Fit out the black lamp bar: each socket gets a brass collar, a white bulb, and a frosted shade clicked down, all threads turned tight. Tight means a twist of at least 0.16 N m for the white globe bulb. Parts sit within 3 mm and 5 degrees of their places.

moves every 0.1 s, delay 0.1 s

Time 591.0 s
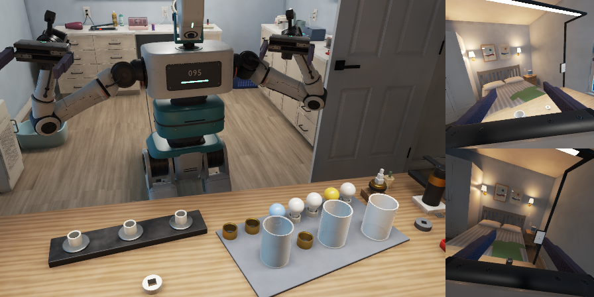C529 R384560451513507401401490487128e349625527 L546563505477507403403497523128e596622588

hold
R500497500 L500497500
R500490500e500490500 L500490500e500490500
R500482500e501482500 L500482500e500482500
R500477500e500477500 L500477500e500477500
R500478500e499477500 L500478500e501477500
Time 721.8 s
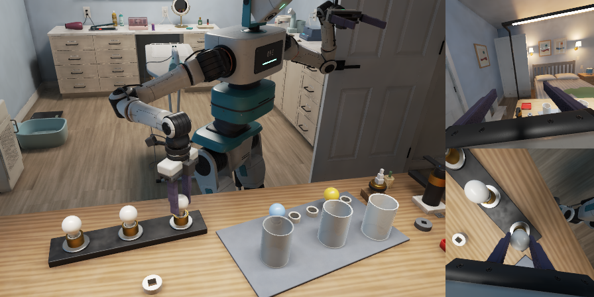C529 R472663458500600500550500587049e423603515 L632550578535507407407497464128e627609675

hold
hold
R500500500500488500500e501501500
R500500500500466500500
R500500500500450500500e498493499
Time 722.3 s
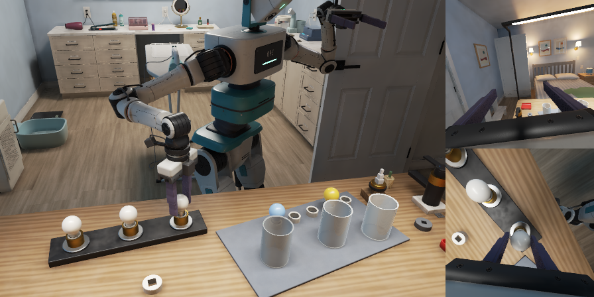C529 R471663457500600500544500590058e423603515 L632550578535507407407497464128e627609675

R500500500500446500500e499494498
R501500500500446500500
R500500500500445500500e499494499
R500500500500445500500
R500500500500445500500e498494500
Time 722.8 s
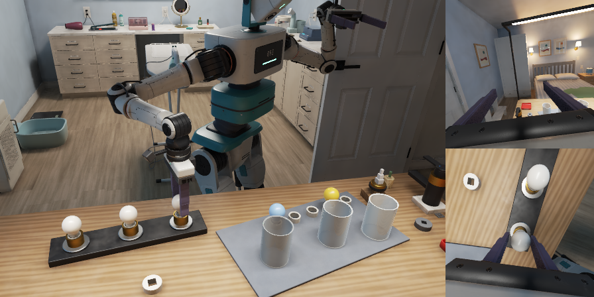C529 R471663457500600501448500585058e423599514 L632550578535507407407497464128e627609675

R500500500500445500500
R500500500500446499500e499496500
R500500500500446499500
R500500500500445500500e499496500
R500500500500445500500
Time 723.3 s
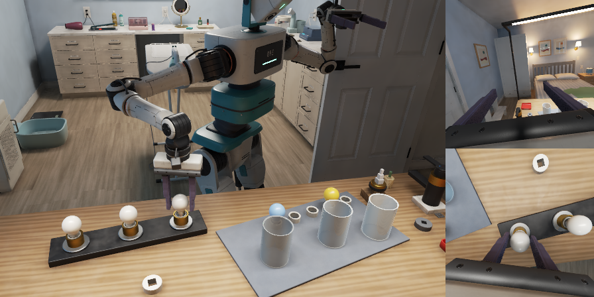C529 R471663457500600500400500498058e422596513 L632550578535507407407497464128e627609675

R500500500500446500500e499496500
R500500500500446500500
R500500500500445500500e499498501
R500500500500445500500
R500500500500445500500e499495500
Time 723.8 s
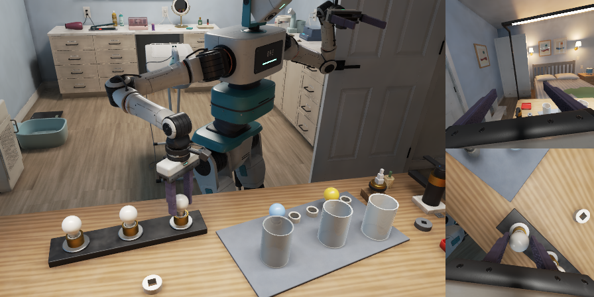C529 R471663457500600500461500408058e421593513 L632550578535507407407497464128e627609675

R500500500500445500500e500496499
R500500500500446500500
R500500499500446500500e500497499
R500500500500445500500
R500500500500458500500e500498500
